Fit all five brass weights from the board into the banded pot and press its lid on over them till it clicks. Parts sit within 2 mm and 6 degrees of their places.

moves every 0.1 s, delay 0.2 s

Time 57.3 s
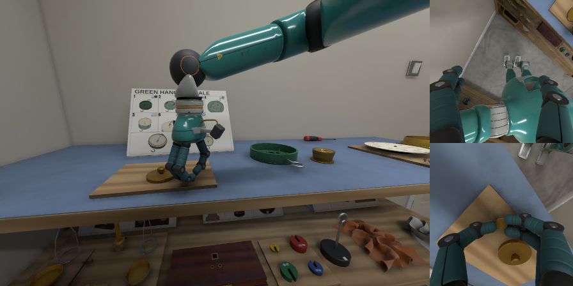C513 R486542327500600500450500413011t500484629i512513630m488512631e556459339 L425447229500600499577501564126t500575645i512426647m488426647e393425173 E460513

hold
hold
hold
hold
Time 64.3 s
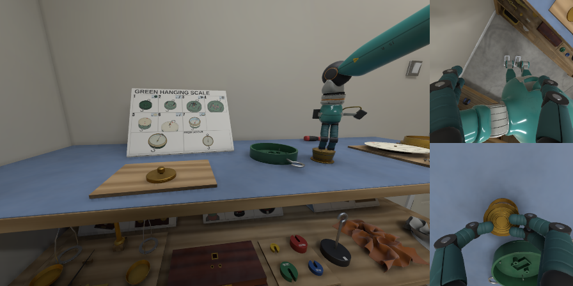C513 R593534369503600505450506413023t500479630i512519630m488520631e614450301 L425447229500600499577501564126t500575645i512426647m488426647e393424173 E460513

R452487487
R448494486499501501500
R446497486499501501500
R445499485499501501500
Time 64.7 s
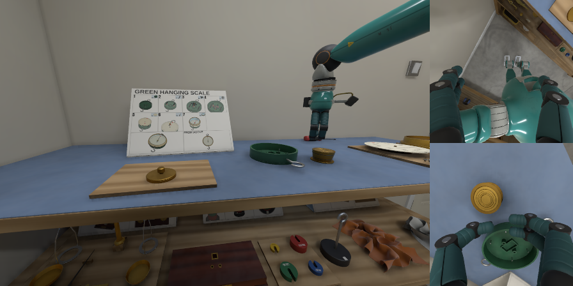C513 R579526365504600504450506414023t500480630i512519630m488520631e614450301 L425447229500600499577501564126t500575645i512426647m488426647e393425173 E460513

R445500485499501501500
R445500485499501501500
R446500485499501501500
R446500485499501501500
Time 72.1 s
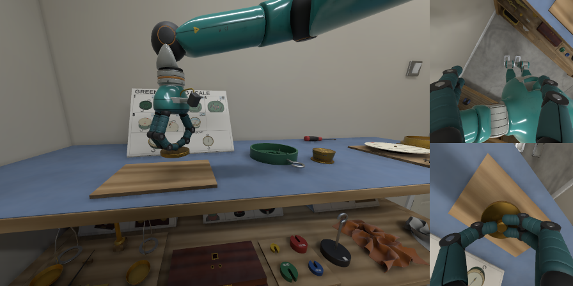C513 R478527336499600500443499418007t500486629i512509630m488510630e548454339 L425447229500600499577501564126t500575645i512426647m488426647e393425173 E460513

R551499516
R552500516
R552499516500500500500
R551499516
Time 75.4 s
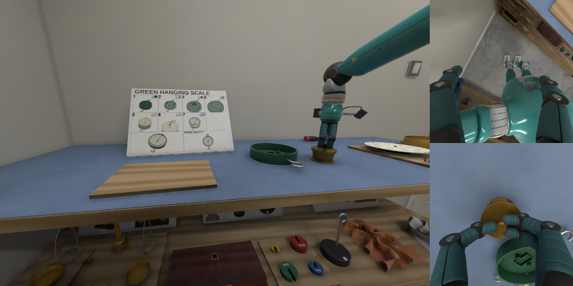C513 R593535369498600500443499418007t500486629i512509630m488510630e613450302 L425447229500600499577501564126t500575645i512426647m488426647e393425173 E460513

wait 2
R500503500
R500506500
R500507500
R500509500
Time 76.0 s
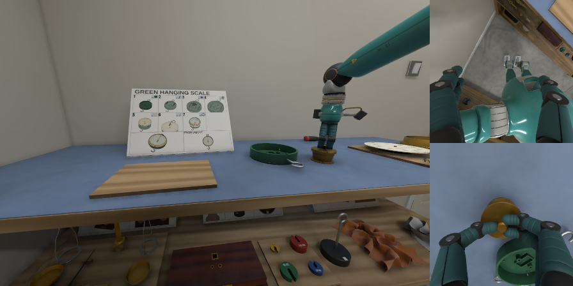C513 R593536369498600500443499418006t500486629i512509630m488510630e613450303 L425447229500600499577501564126t500575645i512426647m488426647e393425173 E460513

R500510500
R500510500t500508497i500494498m500491496
R500510500t500509496i500494498m500493498
hold
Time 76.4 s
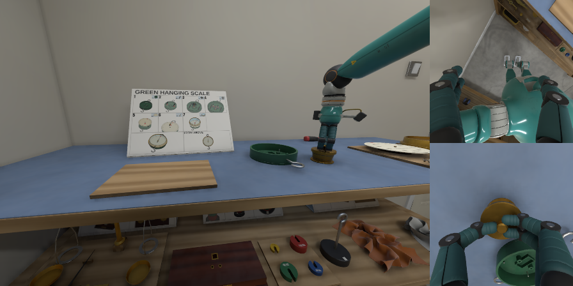C513 R593537369498600500443499418006t500486628i512509629m488509628e613450303 L425447229500600499577501564126t500575645i512426647m488426647e393425173 E460513

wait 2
R500506500
R500502500
R500500500
R500498500
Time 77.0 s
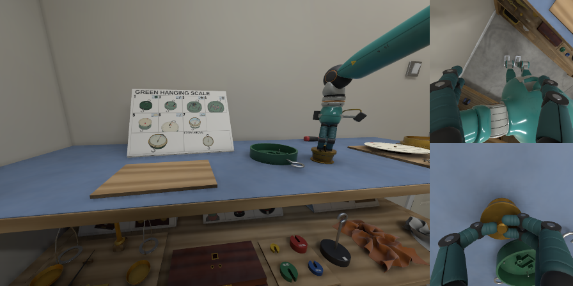C513 R593537369498600500443499418006t500486627i512509629m488509629e613450303 L425447229500600499577501564126t500575645i512426647m488426647e393425173 E460513

R499498500
R499498500
hold
hold
Rt500507496i500494497m500494497
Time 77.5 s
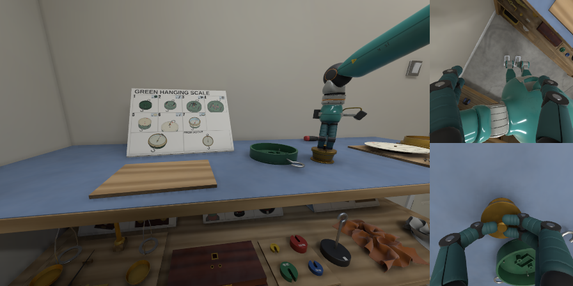C513 R593536369498600500443499418007t500486629i512510631m488510631e613450303 L425447229500600499577501564126t500575645i512426647m488426647e393425173 E460513

Rt500503499i500498499m500498499
Rt500499500i500501500m500501500
Rt500498500i500502500m500502500
Rt500497499i500503499m500503499
Rt500496500i500504500m500504500
Rt500491500i500512500m500510500
Rt500493500i500513500
Rt500497500i500508500
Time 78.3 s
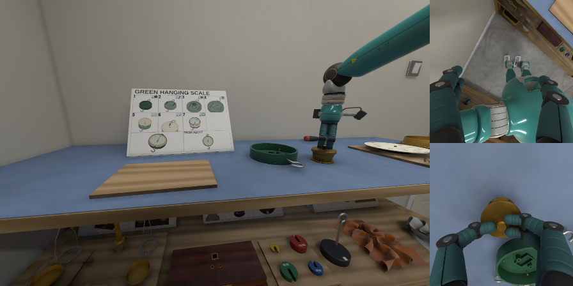C513 R593536369498600500443499418014t500482629i512513630m488513630e613450303 L425447229500600499577501564126t500575645i512426647m488426647e393425173 E460513

Ri500502500
hold
hold
R501498499
R501488499
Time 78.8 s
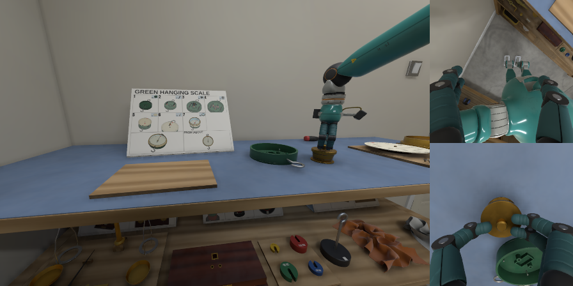C513 R593536369498600500443499418029t500477629i512523631m488522631e613450303 L425447229500600499577501564126t500575645i512426647m488426647e393425173 E460513

R500476499
R500465497e507500488
R500458492
R502458485
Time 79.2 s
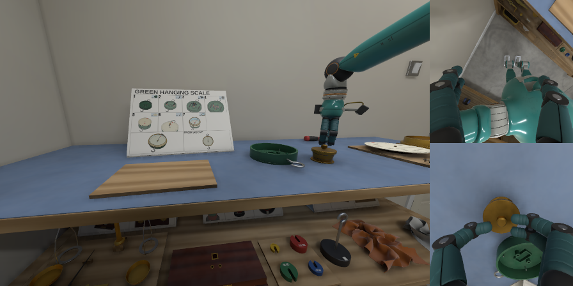C513 R593530369498600500443499418028t500477629i512522631m488522631e614449301 L425447229500600499577501564126t500575645i512426647m488426647e393425173 E460513

R503463480
R503473481499500501500
R502483485
R501492492e504502493
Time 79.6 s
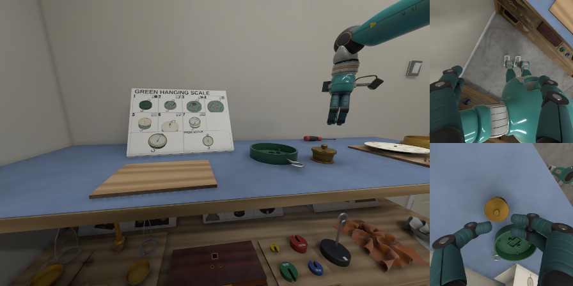C513 R594513363498600500443499418028t500477629i512522631m488522631e618448293 L425447229500600499577501564126t500575645i512426647m488426647e393424173 E460513

hold
R500500500
hold
hold
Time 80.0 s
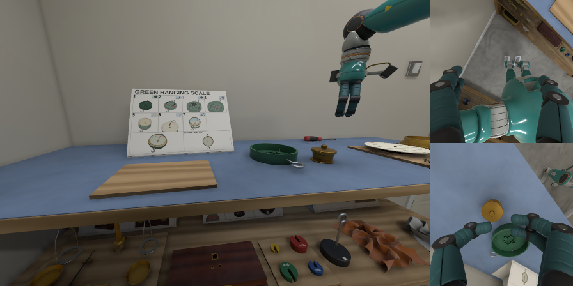C513 R594508359498600500444498417028t500477629i512522631m488522631e620448289 L425447229500600499577501564126t500575645i512426647m488426647e393425173 E460513

hold
hold
hold
hold
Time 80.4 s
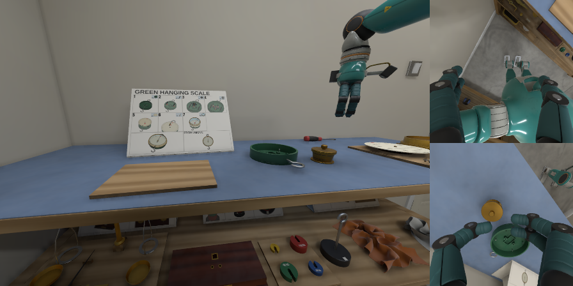C513 R594508359498600500444498417028t500477629i512522631m488522631e620448289 L425447229500600499577501564126t500575645i512426647m488426647e393425173 E460513

hold
hold
hold
hold
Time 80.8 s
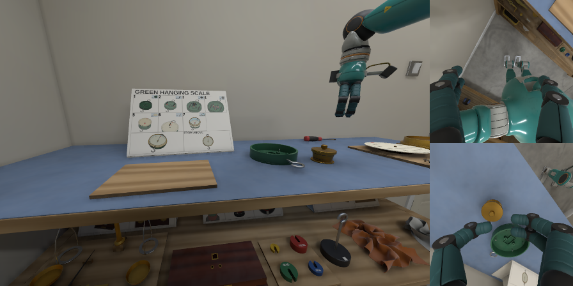C513 R594508359498600499444498417028t500477629i512522631m488522631e620448289 L425447229500600499577501564126t500575645i512426647m488426647e393425173 E460513

done
